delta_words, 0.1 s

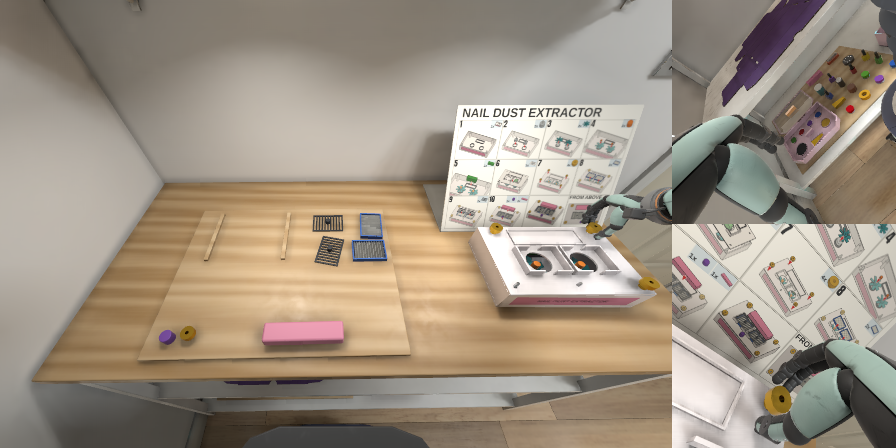R 581 431 369, 0 100 -2, 22 2 97, 33, tips 12 17 105, 20 63 106, 6 63 105. L -332 843 -102, 0 100 0, 0 0 -100, 81, tips 13 10 103, 18 -89 104, 3 -89 105. Base. Head 0 38. Camera 1312, 0 75 66, 100 0 0

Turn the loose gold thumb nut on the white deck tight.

R right 3 up 1 away 2 tipaway 1 ccw 25 tipleft 1 open 1t500499500i500500500m500500500 L right 0 B500500500
